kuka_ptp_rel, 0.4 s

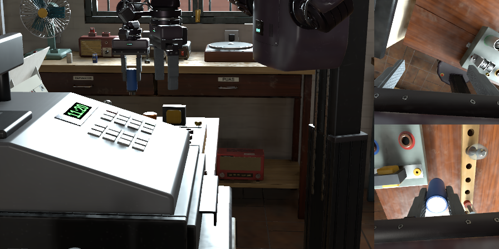R joints 123 54 -124 108 -77 16 72, 463 -277 215, 0 0 -100, 93 -36 0, 32. L joints -35 143 34 96 -70 38 134, 507 299 314, 0 0 -100, -2 -100 0, 110. Torso joints 806. Base. Camera 852 1579 561, -28 -92 -26, -96 29 0

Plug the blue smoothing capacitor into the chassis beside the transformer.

R: PTP_REL {A1 -0.41, A2 -2.74, A3 4.33, A4 16.23, A5 2.11, A6 -1.65, A7 19.53}
R: GRIP(18.7)
L: PTP_REL {A1 -0.06, A2 0.01, A3 0.00, A4 -0.02, A5 0.04, A6 -0.03, A7 0.01}
